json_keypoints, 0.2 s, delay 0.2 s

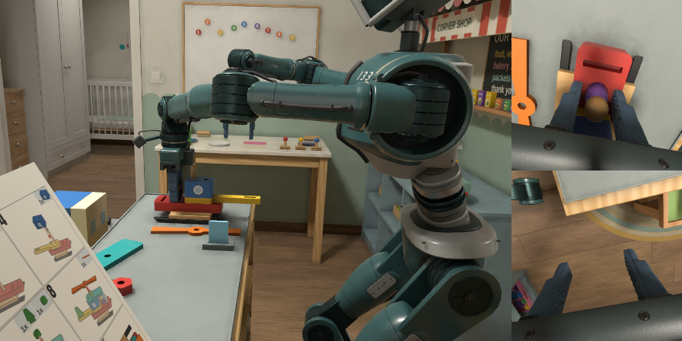R 430 -248 182, 2 0 -100, 99 10 2, 62. L 543 -4 66, -1 0 -100, 7 -100 0, 35. Base. Camera 228 1005 391, 11 -96 -24, -99 -13 3
{"right": {"points": [428.3, -247.9, 301.8, 389.8, -252.0, 181.1, 471.0, -243.9, 182.5]}, "left": {"points": [544.9, -4.8, 186.1, 545.4, -31.7, 66.0, 541.6, 22.8, 66.2]}, "base": [0.0, 0.0, 0.000]}

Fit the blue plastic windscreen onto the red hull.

{"right": {"points": [428.3, -247.9, 301.9, 389.8, -252.0, 181.2, 471.0, -243.9, 182.7]}, "left": {"points": [544.9, -3.3, 211.5, 545.5, -30.3, 91.5, 541.5, 24.2, 91.6]}}
